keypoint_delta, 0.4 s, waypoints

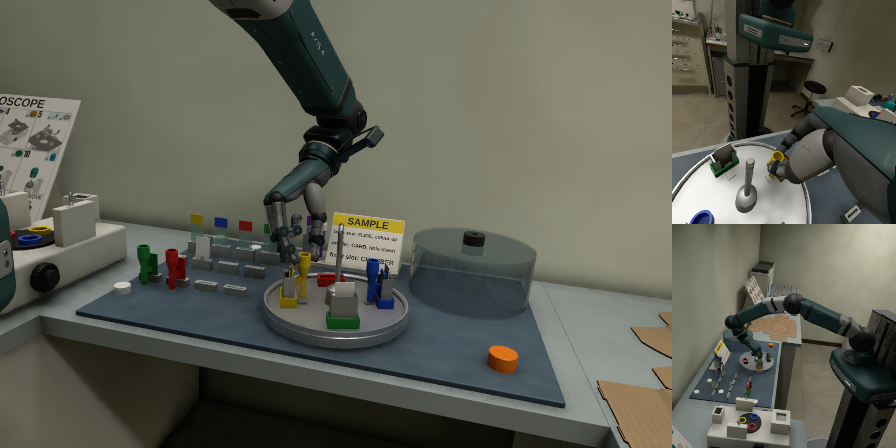R -32 215 632, 23 90 -38, -86 0 -52, 5, tips 15 31 124, 16 59 126, 6 44 69. Base. Camera 313, 2 26 97, 100 -7 0

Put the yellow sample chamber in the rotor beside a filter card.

R500500500504501503496500498t500497500i500503500m500500500
